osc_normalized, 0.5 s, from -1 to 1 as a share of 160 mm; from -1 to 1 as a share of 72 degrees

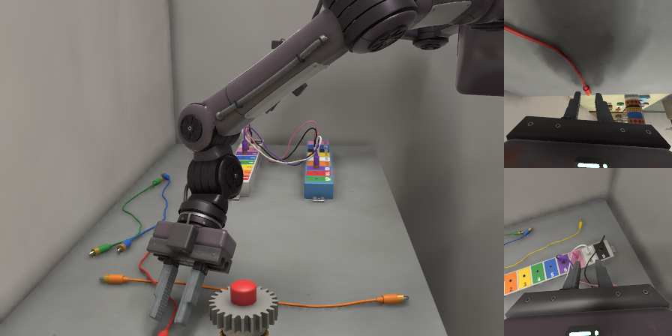R 647 -198 151, 61 5 -79, 9 -100 1, 27. L 398 659 35, -4 70 -72, -100 -5 0, 27. Base. Camera -12 1230 437, 43 -86 -28, -90 -44 -1

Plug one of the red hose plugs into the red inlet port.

[0.000, 0.000, 0.000, 0.000, 0.000, 0.000, 0.51, -0.007, 0.090, -0.107, 0.000, 0.000, 0.000, 0.51, 0.000, 0.000, 0.000]
